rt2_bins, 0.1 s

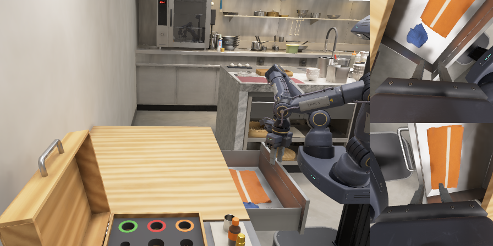R 357 -66 884, 17 -1 -99, 99 0 17, 38. L 432 194 928, 0 0 -100, -86 -51 0, 34. Base. Camera 913 1321 1485, -8 -94 -33, -100 7 3

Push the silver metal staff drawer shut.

0 116 141 125 128 126 128 166 126 138 140 128 127 146 175 128 128 128
